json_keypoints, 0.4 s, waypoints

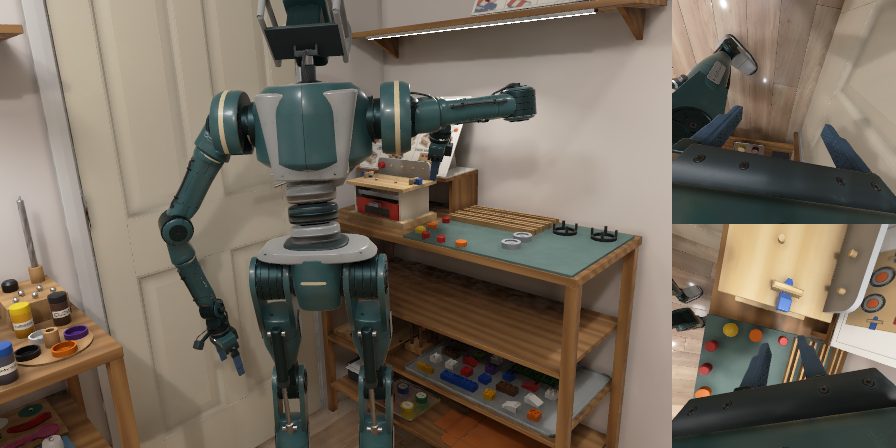R 437 -332 1042, 29 11 -95, 94 -22 26, 38. L 130 327 514, 14 -14 -98, 72 70 0, 110. Base. Camera -1325 -215 1387, 95 12 -28, 11 -99 -6
{"right": {"points": [401.5, -345.9, 1156.1, 409.5, -325.8, 1034.6, 463.6, -338.6, 1049.7]}, "left": {"points": [113.6, 344.5, 631.4, 177.0, 372.7, 513.9, 83.8, 282.1, 513.8]}, "base": [0.0, 0.0, 0.000]}

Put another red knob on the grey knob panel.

{"right": {"points": [393.3, -426.8, 1076.3, 410.4, -369.8, 968.1, 456.8, -403.6, 973.0]}, "left": {"points": [113.7, 344.5, 631.4, 177.0, 372.8, 513.8, 83.8, 282.1, 513.7]}, "base": [-0.1, 0.0, 0.000]}
